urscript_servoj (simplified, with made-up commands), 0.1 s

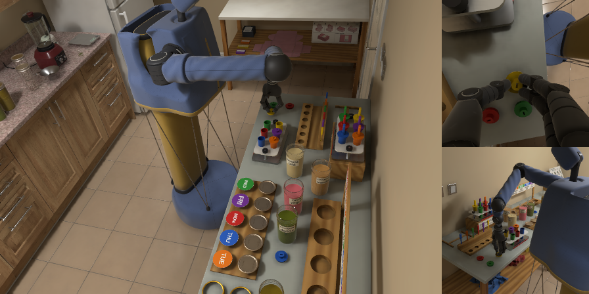R joints 99 -5 -110 119 -67 0 32, 428 202 54, -5 0 -100, -100 0 5, 14, tips 0 -20 177, 15 15 178, -15 17 178. Torso joints 698. Base. Camera 1188 -1379 1397, -44 59 -68, 86 50 -11
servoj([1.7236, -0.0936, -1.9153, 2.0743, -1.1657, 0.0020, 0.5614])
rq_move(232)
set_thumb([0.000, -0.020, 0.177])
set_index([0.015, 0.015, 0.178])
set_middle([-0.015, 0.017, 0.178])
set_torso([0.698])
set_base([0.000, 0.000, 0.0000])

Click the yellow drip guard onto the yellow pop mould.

servoj([1.7693, -0.0258, -1.8996, 2.1098, -1.1727, 0.0340, 0.4807])
rq_move(255)
set_thumb([0.000, -0.007, 0.172])
set_index([0.015, 0.008, 0.175])
set_middle([-0.015, 0.008, 0.175])
set_base([0.000, 0.000, 0.0001])
